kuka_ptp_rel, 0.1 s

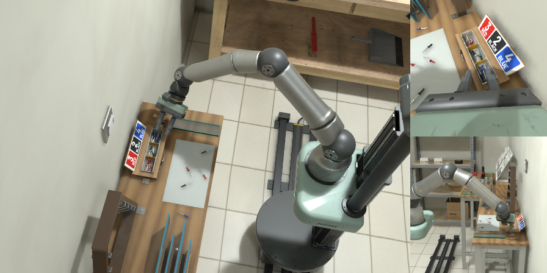R joints 27 50 17 82 41 54 -113, 677 -22 60, 24 66 -71, 94 -34 0, 32. Torso joints 505. Camera 445 942 1659, 4 -52 -86, -98 -17 6

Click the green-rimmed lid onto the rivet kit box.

PTP_REL {A1 2.19, A2 -3.00, A3 1.37, A4 6.42, A5 5.07, A6 -6.60, A7 -0.40}
GRIP(36.6)
